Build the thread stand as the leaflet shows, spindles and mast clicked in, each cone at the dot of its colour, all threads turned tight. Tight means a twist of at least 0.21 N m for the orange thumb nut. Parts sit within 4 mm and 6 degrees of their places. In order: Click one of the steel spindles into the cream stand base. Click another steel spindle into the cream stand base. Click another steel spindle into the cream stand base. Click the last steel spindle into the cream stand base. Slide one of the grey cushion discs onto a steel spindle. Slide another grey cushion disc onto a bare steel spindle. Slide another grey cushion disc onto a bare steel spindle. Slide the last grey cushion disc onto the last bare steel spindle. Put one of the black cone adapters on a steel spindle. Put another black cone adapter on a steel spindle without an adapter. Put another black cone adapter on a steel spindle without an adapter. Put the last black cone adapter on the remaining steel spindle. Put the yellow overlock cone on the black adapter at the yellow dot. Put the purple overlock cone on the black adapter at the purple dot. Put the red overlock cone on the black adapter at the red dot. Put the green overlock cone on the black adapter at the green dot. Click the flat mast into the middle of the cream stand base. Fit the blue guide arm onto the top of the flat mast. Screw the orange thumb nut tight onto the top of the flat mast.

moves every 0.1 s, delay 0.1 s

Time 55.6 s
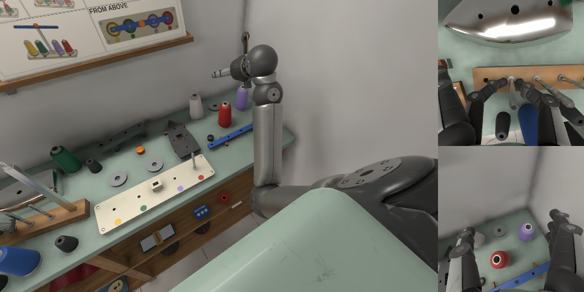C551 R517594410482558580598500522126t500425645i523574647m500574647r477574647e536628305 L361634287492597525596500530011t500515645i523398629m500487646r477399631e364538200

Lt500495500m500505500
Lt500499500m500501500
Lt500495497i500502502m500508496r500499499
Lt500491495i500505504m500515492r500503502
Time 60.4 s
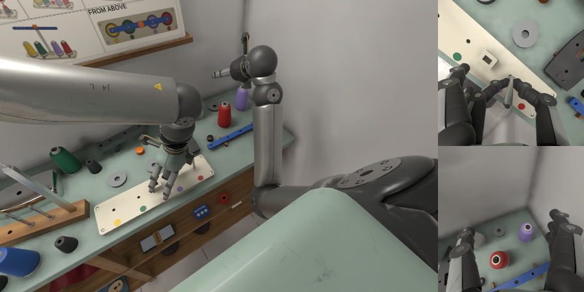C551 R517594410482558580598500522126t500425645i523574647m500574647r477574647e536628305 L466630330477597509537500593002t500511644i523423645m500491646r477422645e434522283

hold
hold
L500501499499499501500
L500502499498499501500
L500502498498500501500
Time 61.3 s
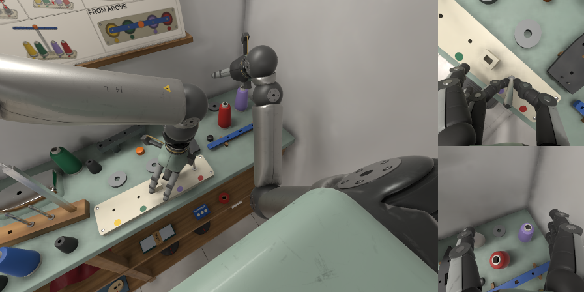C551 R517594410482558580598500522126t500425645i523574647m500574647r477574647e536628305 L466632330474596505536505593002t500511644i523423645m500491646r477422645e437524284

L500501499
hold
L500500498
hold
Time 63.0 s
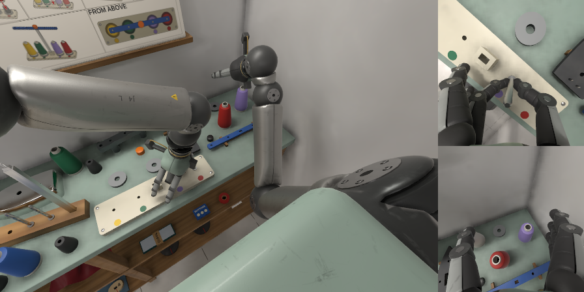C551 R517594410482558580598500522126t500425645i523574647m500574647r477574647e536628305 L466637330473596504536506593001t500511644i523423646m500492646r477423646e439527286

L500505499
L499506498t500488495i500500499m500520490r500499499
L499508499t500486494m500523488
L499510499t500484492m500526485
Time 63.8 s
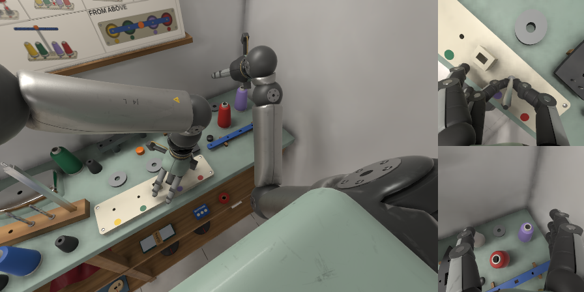C551 R517594410482558580598500522126t500425645i523574647m500574647r477574647e536628305 L467639331473596504536506593000t500510644i523423645m500492645r477423645e439529287

hold
L499500499
hold
hold
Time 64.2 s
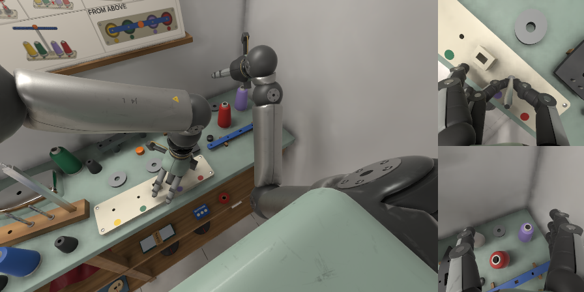C551 R517594410482558580598500522126t500425645i523574647m500574647r477574647e536628305 L467638330473596504536506593000t500509643i523422645m500492645r477423645e439528286

L499498498
L499496498
Lt500481490i500501500m500528483
Lt500480489m500531481
Lt500479488m500532479
Lt500478488
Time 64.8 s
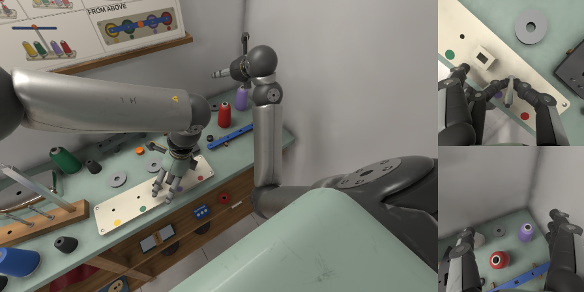C551 R517594410482558580598500522126t500425645i523574647m500574647r477574647e535628305 L467638330473596504536506593000t500510644i523423645m500493645r477423645e439528286

L499497499500500500500i500499500
hold
Lt500484492m500524487
Lt500495498i500501500m500507497
L499496499t500501500m500499500
hold
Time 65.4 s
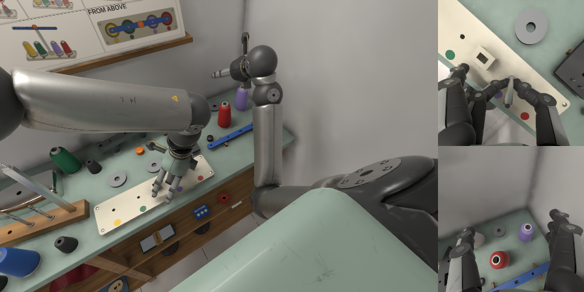C551 R517594410482558580598500522126t500425645i523574647m500574647r477574647e535628305 L467638330473596504536507593001t500510644i523422645m500492646r477423645e439528286

Lt500500499m500500499
Lt500500499m500500499
L501498498t500501499i500497499m500499499r500497499
L507495497t500505500i500494497m500495500r500494497
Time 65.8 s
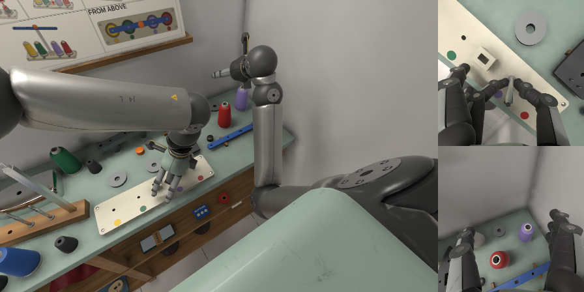C551 R517594410482558580598500522126t500425645i523574647m500574647r477574647e536628305 L466637330473596504536507593005t500513644i523423645m500490646r477423645e439528286

L513491496t500510500i500485492m500490500r500485492
L512490494t500510501i500483490m500490501r500483490
L506490492500501500500t500507501r500485490
L498489489500503500500i500490493r500490492
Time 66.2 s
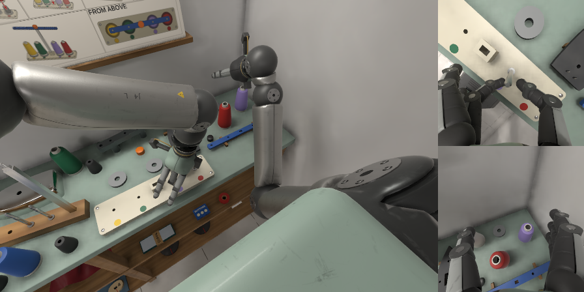C551 R517594410482558580598500522126t500425645i523574647m500574647r477574647e535628305 L470634329473596504536507593020t500520644i523410638m500482646r477409638e441526286

L492488487500504499500t500503501i500493495r500493495
L486487484501505500500t500502500i500494495
L483487482501505500500t500501500r500497498
L482487482500505500500i500498498
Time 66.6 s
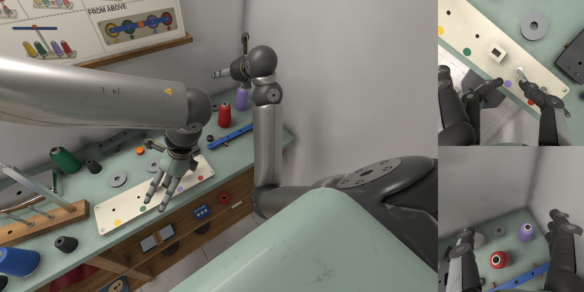C551 R517594410482558580598500522126t500425645i523574647m500574647r477574647e535628305 L468630324474596506541506591027t500523645i523400631m500479646r477398630e435521283

L481487482500506500500
L476483478500508500500
L470479473500510499500
L465476470500512499500
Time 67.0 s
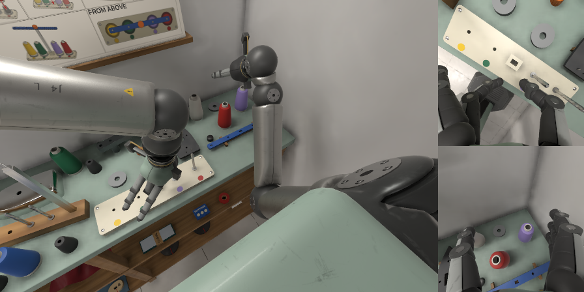C551 R517594410482558580598500522126t500425645i523574647m500574647r477574647e535628304 L459624316474596509550505587027t500524645i523398629m500479646r477397629e424514277

L462475470500514500500e459475464
L462474471500515500500e460476458
L461473472500515499500e457480451
L459472474500515499500
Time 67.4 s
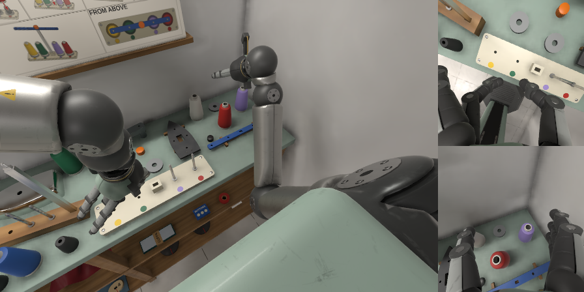C551 R517595410482558580598500522126t500425645i523574647m500574647r477574647e536628305 L443613304478596515566504575027t500524645i523398629m500479646r477397629e406504262

L457472477500516500500
L456473480500516500500
L455474483500516499500
L454479485500516499500
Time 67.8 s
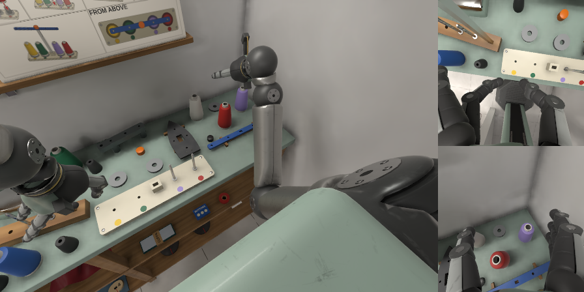C551 R517595410482558580598500522126t500425645i523574647m500574647r477574647e536628305 L425601295483596520582503557027t500524645i523398629m500479646r477397629e388500236

L452484487500516499500e475514442
L452492488500515500500
L450500489500514500500
L452512488500514500500
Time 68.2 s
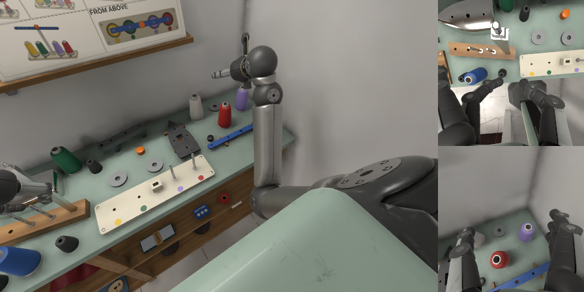C551 R517594410482558580598500522126t500425645i523574647m500574647r477574647e536628305 L404594289489597524593501536027t500524645i523398629m500479646r477397629e376506210

L454521488500514500500
L457529489500513500500
L463535492500512500500
L469542496500511500500e489535492
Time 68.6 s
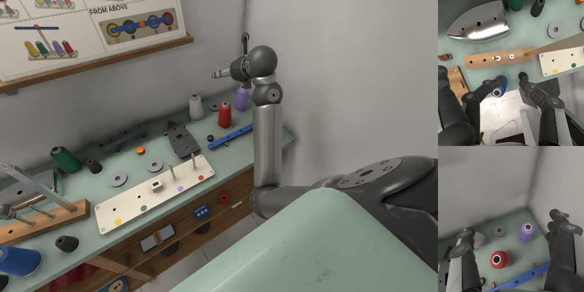C551 R517594410482558580598500522126t500425645i523574647m500574647r477574647e536628305 L384603285496597525599500517027t500524645i523398629m500479646r477397629e369520196

L475545499500509500500e490534498
L485540502501505500500
L494531504501502501500
L499519504
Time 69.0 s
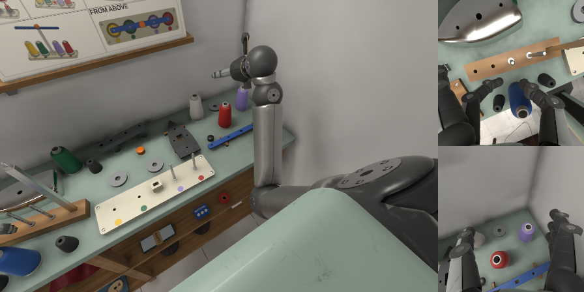C551 R518594410482558580598500522126t500425645i523574647m500574647r477574647e536628305 L372623284500597526600499503027t500524645i523398629m500479646r477397629e365533195

L501508502
hold
hold
hold
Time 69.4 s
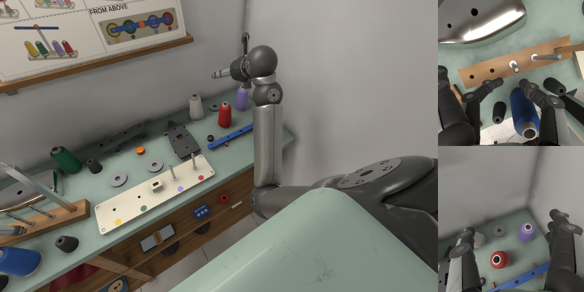C551 R517594410482558580598500522126t500425645i523574647m500574647r477574647e536628305 L372627285499597526600500503027t500524645i523398629m500479646r477397629e365534196

hold
L501499500
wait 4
L502499500
hold
L502499500
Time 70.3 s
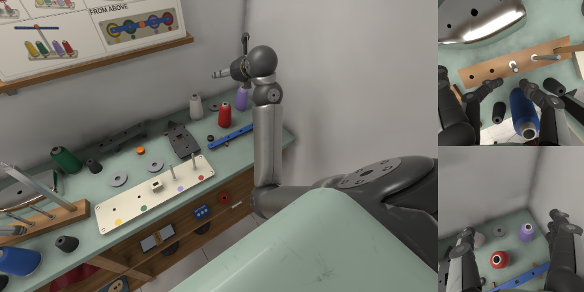C551 R517594410482558580598500522126t500425645i523574647m500574647r477574647e536628305 L372627285499597526600500503027t500524645i523398629m500479646r477397629e365534196

hold
hold
L501500500
L501504506t500496500m500503500
L501509512t500495499i500501501m500506499r500501501
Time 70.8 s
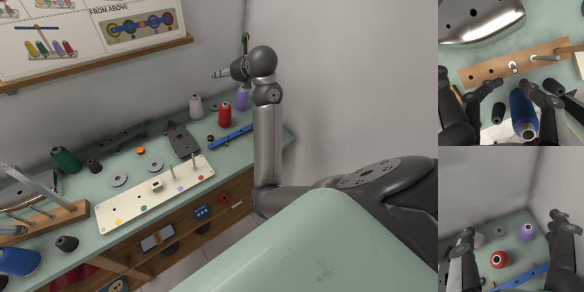C551 R517594410482558580598500522126t500425645i523574647m500574647r477574647e536628305 L372628286499597526600500503027t500524645i523398629m500479646r477397629e365534196

L501512515t500499500i500499500m500500501r500501500
L501511514t500498500m500502500
L500507510t500492497i500503503m500511496r500501501
L500503505t500499500i500501500m500501500r500496496
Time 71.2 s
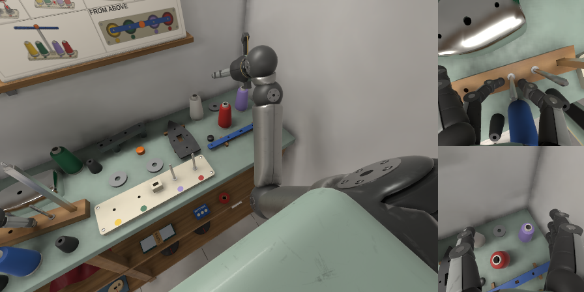C551 R517594410482558580598500522126t500425645i523574647m500574647r477574647e536628305 L372633292499597526600500503017t500519644i523398629m500484646r477401633e365535205

Li500500499m500497501r500496496
Li500498498m500494502
Lr500496496
Lr500496496
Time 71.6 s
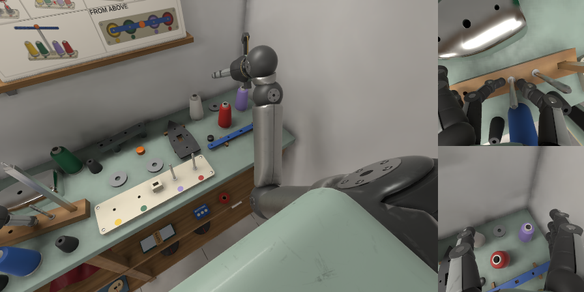C551 R517594410482558580598500522126t500425645i523574647m500574647r477574647e536628305 L372633293499597526600500503020t500519645i523397629m500482646r477401632e365535205

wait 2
L501501499t500497500m500503500r500497497
L501502499t500496500m500504500
Lt500496500m500504500
Lt500496500m500504500
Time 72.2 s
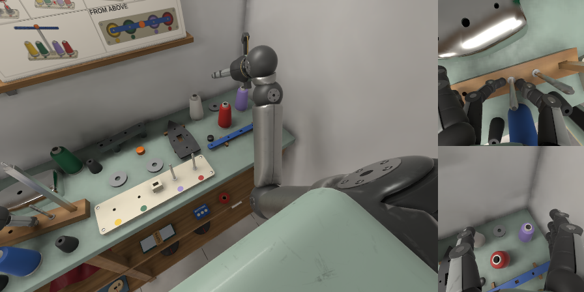C551 R517594410482558580598500522126t500425645i523574647m500574647r477574647e536628305 L372634292499597526600500503014t500517645i523397629m500485646r477402633e365535205

Lt500496500m500504500r500496496
Lt500496500m500504500
Lt500496500m500504500
Lt500496500m500504500
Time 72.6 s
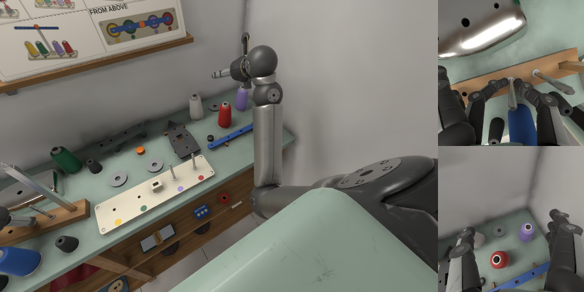C551 R517594410482558580598500522126t500425645i523574647m500574647r477574647e536628305 L372634293499597526600500503007t500513645i523397629m500489646r477402633e364535205

Lt500499500m500501500
Lt500496498i500502502m500508497r500497497
Lt500491496i500506505m500515493r500500499
Lt500488494i500506505m500519490r500503502
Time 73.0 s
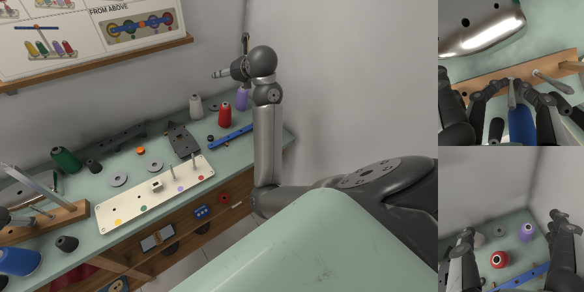C551 R517594410482558580598500522126t500425645i523574647m500574647r477574647e536628305 L372634293499597526600500503004t500512645i523398630m500490647r477403634e364535205

L501498500i500506505r500504503
L501492499t500488495i500506505m500518491r500503503
L501485499i500507505r500502501
L502479498500498500500i500507505r500501501
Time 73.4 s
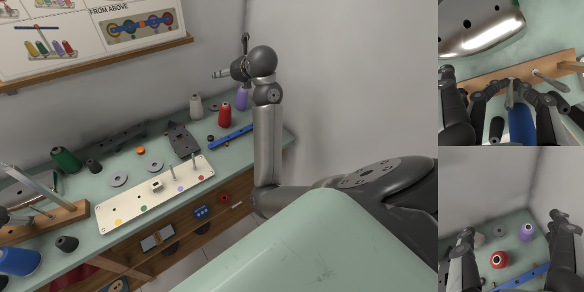C551 R518594410482558580598500522126t500425645i523574647m500574647r477574647e536628305 L372632292499597526600500503002t500511644i523405636m500491646r477410639e365535205

L504475497500496500500i500507504r500503502
L513467493500493500500i500507504r500504503e503485493
L522460490500488500500i500507504r500502501
L530459490501485500500i500507504
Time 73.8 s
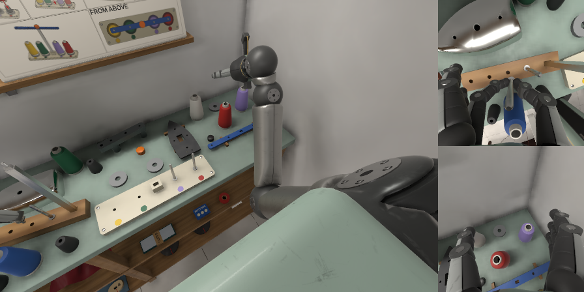C551 R518594410482558580598500522126t500425645i523574647m500574647r477574647e536628305 L376620291497596526599500512002t500511644i523414641m500491646r477412641e366531202

L534462493501483500500r500499499
L536466501501482500500
L537470508501482500500e510472527
L538474514501482500500e513470535
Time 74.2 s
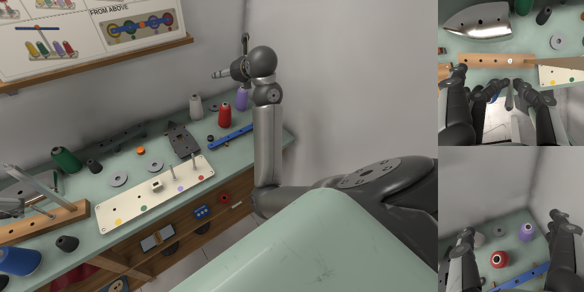C551 R517594410482558580598500522126t500425645i523574647m500574647r477574647e536628305 L392603290489596527592499539002t500511644i523420644m500491646r477416643e369520206

L538478518501482499500e517470541
L538485520501482499500e524466544
L537491521500482499500e528469547
L538499522500481499500e529481552
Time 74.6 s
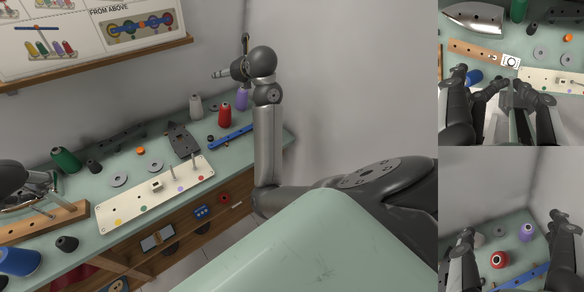C551 R517594410482558580598500522126t500425645i523574647m500574647r477574647e536628305 L406597297484595525580498560002t500511644i523420645m500491646r477416643e375509219

L539507522500482499500e533485553
L538517520499482499500e536488552
L536523518499482499500e535499553
L535531516498483499500e531513553
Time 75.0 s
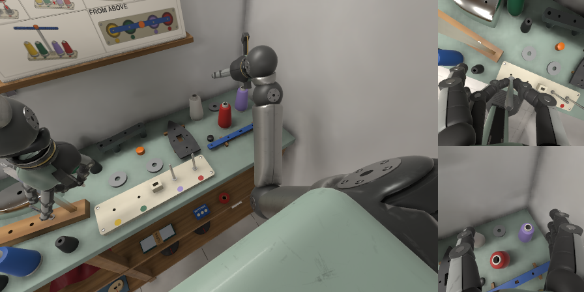C551 R517594410482558580598500522126t500425645i523574647m500574647r477574647e536628305 L422602307479596518560498580002t500511644i523420645m500491646r477416643e390501241

L533536514498484499500e530521550
L531541512499486499500
L527541510499489500500
L520537506499493500500
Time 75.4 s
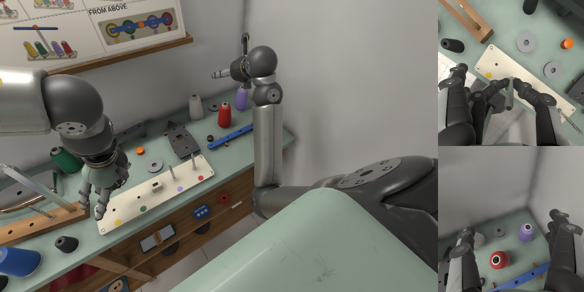C551 R517595410482558580598500522126t500425645i523574647m500574647r477574647e536628305 L436618313477597510541500591002t500511644i523420645m500491646r477416643e403509263

L513531503
L506520500
L501509499
hold
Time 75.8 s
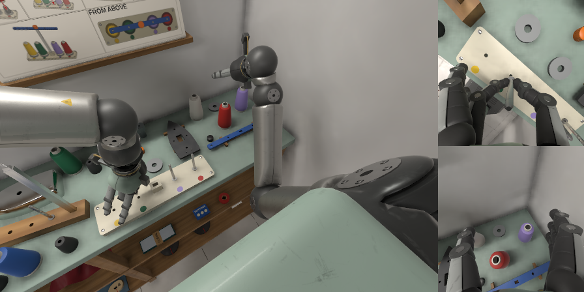C551 R517595410482558580598500522126t500425645i523574647m500574647r477574647e536628304 L441630314476597508537501593002t500511644i523420645m500491646r477416643e409518272

hold
hold
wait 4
L499500498
hold
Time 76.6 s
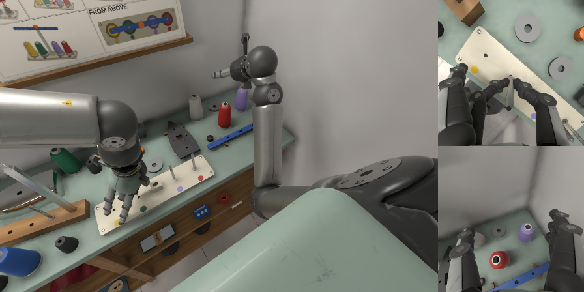C551 R517595410482558580598500522126t500425645i523574647m500574647r477574647e536628305 L441630314476597509537501593002t500511644i523420645m500491646r477416643e408519272

hold
hold
L500500499499500500500t500482491m500527485r500494496
L500502499498500501500t500477487m500533479
L500504499497500501500r500495497
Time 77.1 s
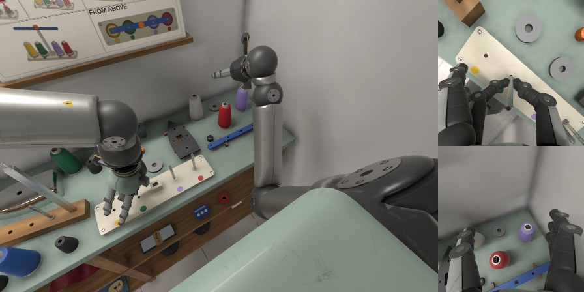C551 R517595410482558580598500522126t500425645i523574647m500574647r477574647e536628305 L441631314476597508537502593001t500510644i523420645m500491646r477415643e408519273

L500505498m500534478
L499504498r500497498
L499504499
L500504499
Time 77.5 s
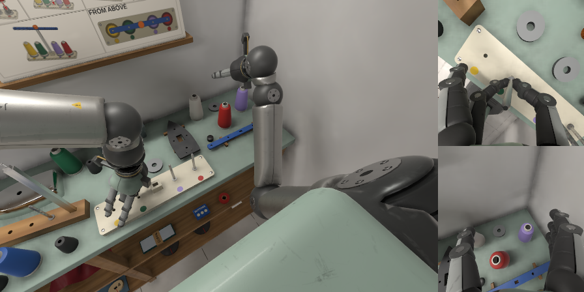C551 R517595410482558580598500522126t500425645i523574647m500574647r477574647e536628305 L440633314475597505537504593001t500510644i523420645m500491646r477412640e410521274

L501505499
L500505499r500501501
L500505499
L500504499
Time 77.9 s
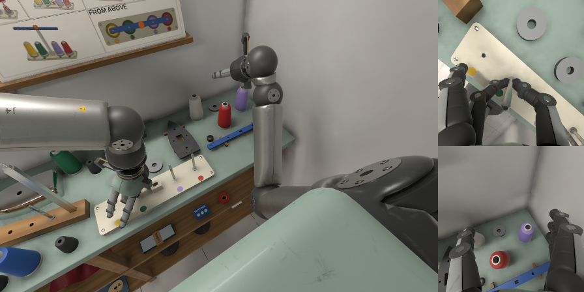C551 R517595410482558580598500522126t500425645i523574647m500574647r477574647e536628305 L440635314475597505537504593001t500510644i523420645m500491646r477411640e410522275

L500504498r500500499
L499504498
L500505499
L500505499
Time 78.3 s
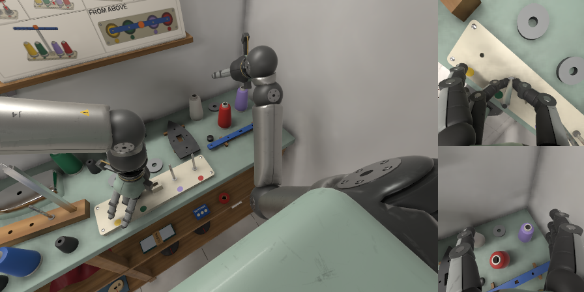C551 R517595410482558580598500522126t500425645i523574647m500574647r477574647e536628305 L441638314475597505537504593001t500510644i523420645m500491646r477416643e410524276

L499505498
L499506498
L499508498
L499510498
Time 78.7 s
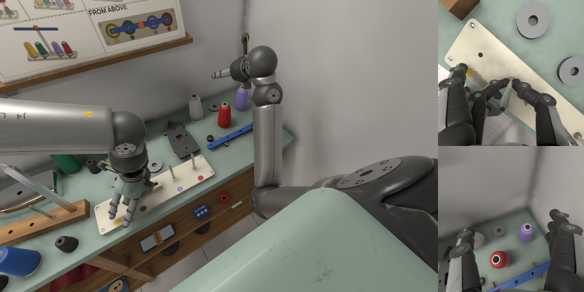C551 R517595410482558580598500522126t500425645i523574647m500574647r477574647e535628305 L441639315475597506537504593001t500509643i523420645m500491646r477416643e410525276

L499512498
L499500499
hold
hold
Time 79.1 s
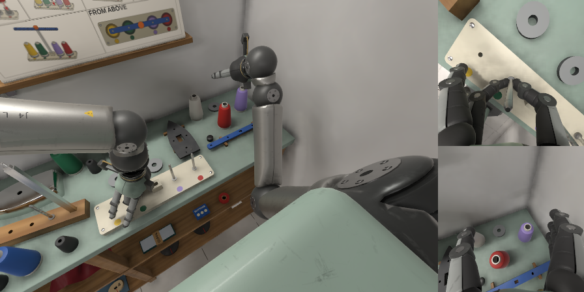C551 R517595410482558580598500522126t500425645i523574647m500574647r477574647e536628305 L441638315475597505537505593001t500510643i523420645m500491645r477416643e410525276

L499500498
hold
hold
L498498498
L498497498
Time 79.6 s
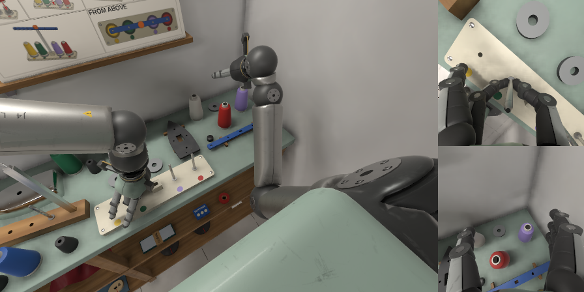C551 R517595410482558580598500522126t500425645i523574647m500574647r477574647e536628305 L441638314475597505537504593001t500510643i523420645m500491645r477416643e410525276

L498497498
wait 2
L499496498t500488495m500518491r500497498
Lt500499500m500501500r500499500
Lt500500499m500499500
Lt500500499
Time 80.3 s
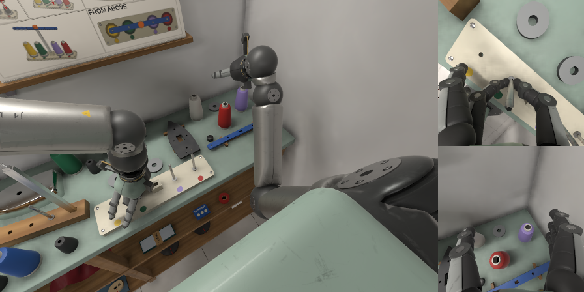C551 R517595410482558580598500522126t500425645i523574647m500574647r477574647e536628304 L441638314476597505537504593004t500512645i523420645m500490646r477417644e410524275

Lt500500499m500500499
L500498499t500498499i500499499
L506495497t500501499i500496498m500497500r500497498
L513490496t500506499i500491495m500493500r500493495
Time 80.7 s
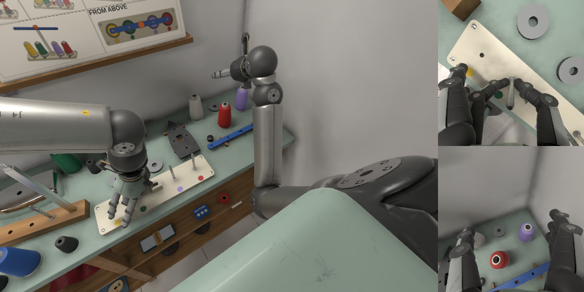C551 R517595410482558580598500522126t500425645i523574647m500574647r477574647e536628305 L441637314475597505537504593006t500513644i523420645m500490646r477416643e410524275

L515487494500501501500t500511500i500486492m500489500r500489493
L512484493500503501500t500509501i500487491m500491501r500489492
L505474488500506500500i500490492r500489492
L497462483501508499500i500496496r500492493e492465479
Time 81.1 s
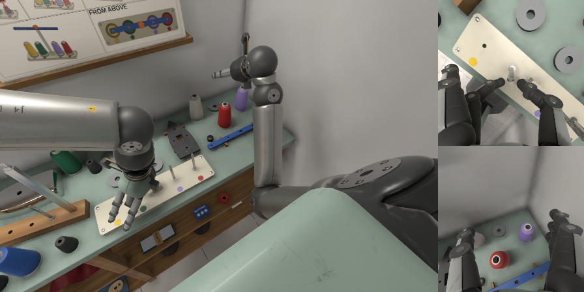C551 R517595410482558580598500522126t500425645i523574647m500574647r477574647e535628304 L446632312475597506539505592022t500521644i523406636m500480646r477406636e413521276

L490455479501511499500i500495496e489454468
L485453477500513500500r500497497e484458462
L480454477500515500500e476467456
L475455477500517500500i500496497e470472449
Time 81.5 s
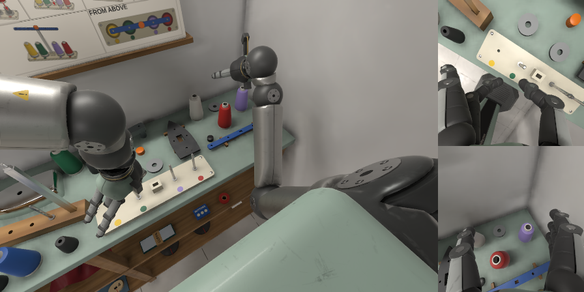C551 R517595410482558580598500522126t500425645i523574647m500574647r477574647e536628305 L442612303477597512555503583027t500523645i523403634m500478647r477398630e405500258

L468461477500518500500i500496497e466480444
L461467478500518499500i500496496e463489440
L455476479500518499500i500496497
L451484481500518500500i500496496
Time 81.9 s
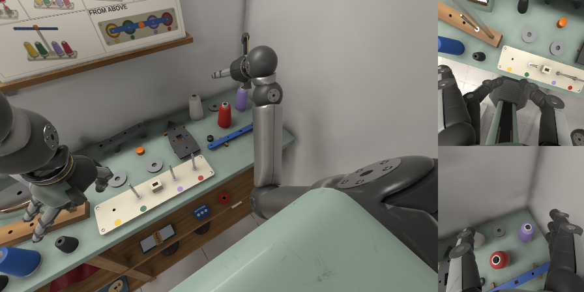C551 R517595410482558580598500522126t500425645i523574647m500574647r477574647e536628305 L430597296481597517573502568027t500523645i523401632m500478647r477398629e394495239

L451494484500518500500i500496497
L451502487500518500500
L451510488500517500500
L453517490500517500500
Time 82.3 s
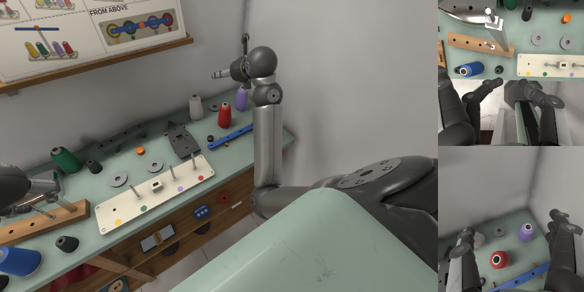C551 R517595410482558580598500522126t500425645i523574647m500574647r477574647e536628305 L406595289488597523590501543027t500523645i523397629m500478647r477398629e375506209

L458527492500517500500
L464535495500516500500
L472543501501515501500e484541491
L481547505501514501500e487539502
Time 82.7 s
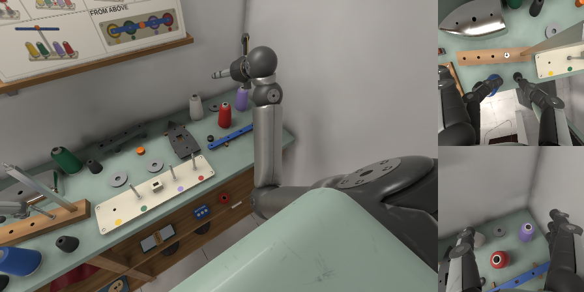C551 R517595410482558580598500522126t500425645i523574647m500574647r477574647e536628305 L390606286494597525597500522027t500523645i523399630m500478647r477398629e370518201

L489544507500512500500
L496535508501508500500
L500522505501505500500e496516507
L502509502e497513503
